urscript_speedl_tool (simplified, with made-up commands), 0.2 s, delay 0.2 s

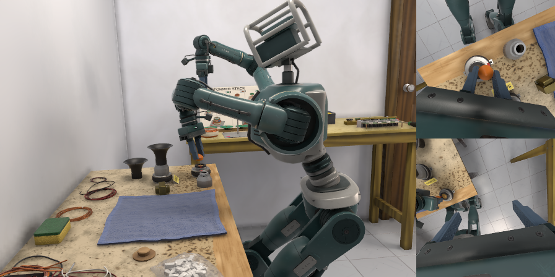R -23 103 1572, 0 100 0, 9 0 100, 110. L -51 333 1317, 23 96 -15, -54 0 -84, 30. Base. Camera 422, -1 20 98, 100 4 0

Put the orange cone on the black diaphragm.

right: speedl(in_tool([0.000, 0.000, 0.000, 0.00, 0.00, 0.00]), a=5)
right: rq_move(0)
left: speedl(in_tool([-0.006, 0.000, 0.019, 0.00, 0.00, 0.00]), a=5)
left: rq_move(192)
set_base([0.000, 0.000, 0.00])
